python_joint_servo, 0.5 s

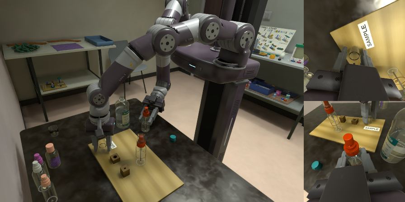R joints -41 53 60 80 0 -77 0, 387 97 55, 68 59 -43, 66 -75 1, 36. L joints -2 79 11 45 0 45 -110, 596 167 31, 1 0 -100, -92 39 -1, 38. Torso joints 727. Base. Camera 673 730 537, -39 -79 -48, -91 42 4
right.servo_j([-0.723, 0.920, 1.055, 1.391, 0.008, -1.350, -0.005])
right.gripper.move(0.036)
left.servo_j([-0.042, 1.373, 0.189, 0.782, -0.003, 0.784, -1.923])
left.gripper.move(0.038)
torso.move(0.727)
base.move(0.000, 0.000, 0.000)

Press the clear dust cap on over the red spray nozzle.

right.servo_j([-0.724, 0.923, 1.053, 1.387, 0.009, -1.347, -0.006])
right.gripper.move(0.028)
left.servo_j([-0.040, 1.379, 0.184, 0.775, -0.002, 0.791, -1.925])
left.gripper.move(0.023)
